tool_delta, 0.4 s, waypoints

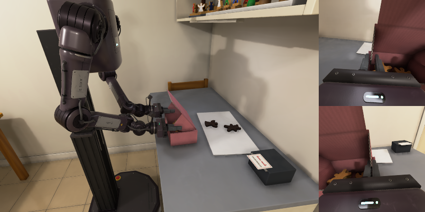R 74 497 709, 99 11 10, 10 1 -99, 2. L 53 497 901, 99 11 11, 11 0 -99, 16. Base. Camera 607, -3 46 89, 100 6 0

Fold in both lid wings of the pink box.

R501500500500500500501 L515494448500499500540 B500500500
